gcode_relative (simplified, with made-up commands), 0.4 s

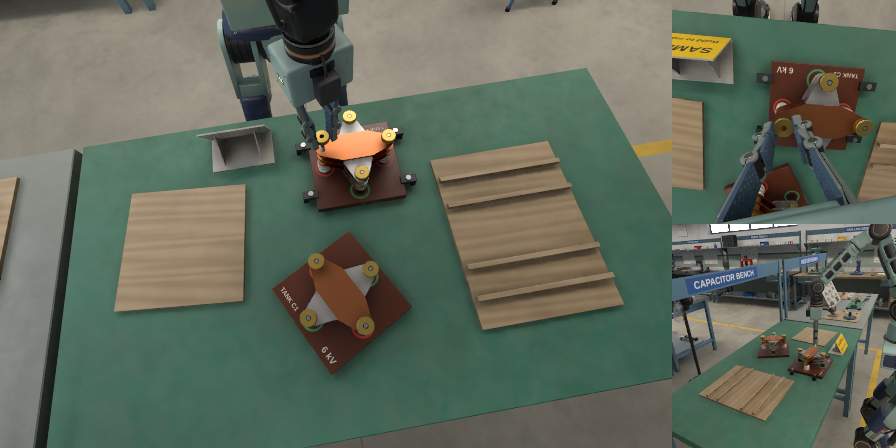R 431 52 138, 0 1 -100, -33 94 1, 26. Base. Camera 766 32 602, -33 3 -94, 17 98 -3

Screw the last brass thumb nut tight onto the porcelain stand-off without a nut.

G91 G1 X1.0 Y-0.7 Z-14.4 A0.0 B0.0 C0.0 S0.0
